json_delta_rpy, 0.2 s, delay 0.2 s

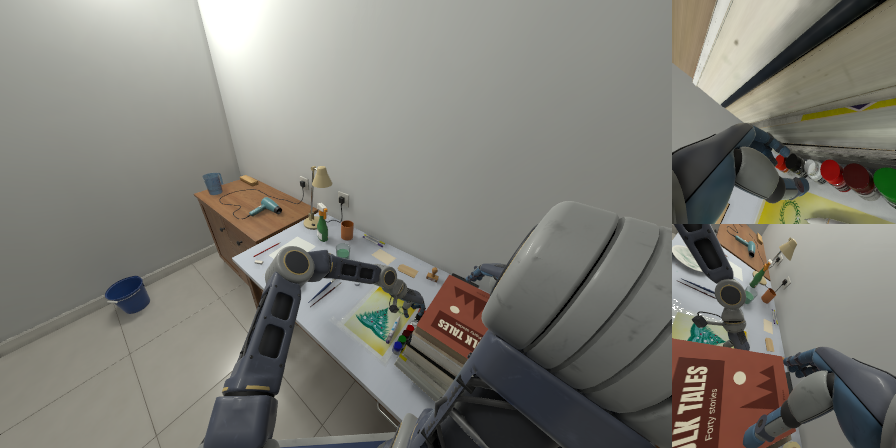R 496 -382 346, 0 0 -100, 100 0 0, 81, tips 13 -10 103, 18 89 104, 3 90 105, -11 90 102. L 628 -309 76, -12 -12 -98, -6 99 -12, 21, tips 12 -16 105, 13 -63 106, 6 -37 62, -8 -34 55. Camera 151 -5 795, 83 -4 -56, -5 -100 0

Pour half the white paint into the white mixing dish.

{"left": {"position": {"x": -3.1, "y": -2.5, "z": -10.0}}}
